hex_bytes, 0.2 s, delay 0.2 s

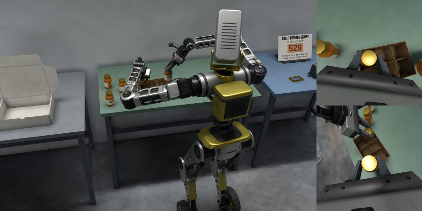R 71 961 1700, -58 81 3, 5 0 100, 42. L -94 1059 1721, 8 81 58, 99 0 -13, 42. Base. Camera 1174, 0 60 80, 100 -1 0

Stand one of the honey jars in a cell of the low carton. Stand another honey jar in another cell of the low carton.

800800800800800800B7F7ED804809800800800B7F800800800
